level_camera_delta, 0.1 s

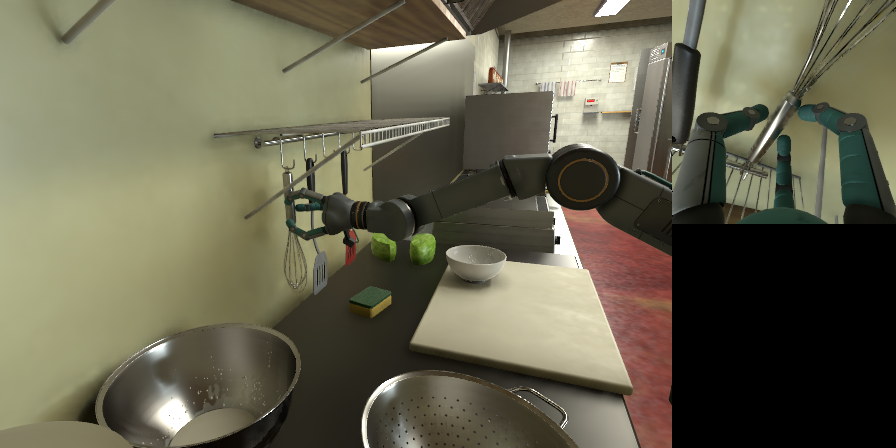R -104 209 886, -91 0 41, -41 0 -91, 40, tips 0 -29 146, 24 14 145, -24 14 145. Camera 485, -1 27 96, 100 4 0

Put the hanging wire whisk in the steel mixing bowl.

R493500503500500500503t500499501i502501501m498501501
